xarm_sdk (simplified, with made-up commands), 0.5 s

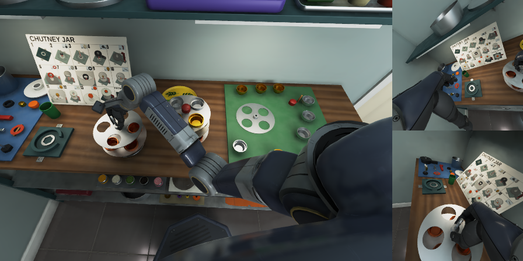R 543 102 135, -14 28 -95, 90 44 0, 7, tips 15 30 124, 16 60 125, 7 45 63, -10 42 56, -22 42 51. L 485 367 393, 0 0 -100, -100 0 0, 96, tips 15 12 123, 21 -106 124, 4 -106 125, -13 -107 122, -28 -104 102. Base. Head -22 57. Camera 99 -25 655, 50 -21 -84, -38 -92 0
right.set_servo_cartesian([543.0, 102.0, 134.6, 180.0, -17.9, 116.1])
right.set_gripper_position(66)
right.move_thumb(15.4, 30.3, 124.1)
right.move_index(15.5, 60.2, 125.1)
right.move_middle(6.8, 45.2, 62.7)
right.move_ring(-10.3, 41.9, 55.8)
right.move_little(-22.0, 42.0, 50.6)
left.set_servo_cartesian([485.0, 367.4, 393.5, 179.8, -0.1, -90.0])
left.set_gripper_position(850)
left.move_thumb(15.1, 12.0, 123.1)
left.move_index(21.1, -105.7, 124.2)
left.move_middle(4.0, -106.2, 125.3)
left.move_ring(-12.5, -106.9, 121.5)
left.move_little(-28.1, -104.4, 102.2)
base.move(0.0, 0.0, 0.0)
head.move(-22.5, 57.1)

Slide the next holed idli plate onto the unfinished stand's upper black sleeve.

right.set_servo_cartesian([542.5, 102.2, 120.7, 179.9, -17.9, 116.2])
right.set_gripper_position(92)
right.move_thumb(15.5, 27.8, 124.2)
right.move_index(15.6, 62.6, 125.2)
right.move_ring(-10.3, 41.1, 55.8)
right.move_little(-21.6, 42.0, 50.5)
left.set_servo_cartesian([484.7, 367.7, 393.5, 179.8, -0.1, -90.0])
base.move(0.0, 0.1, 0.0)
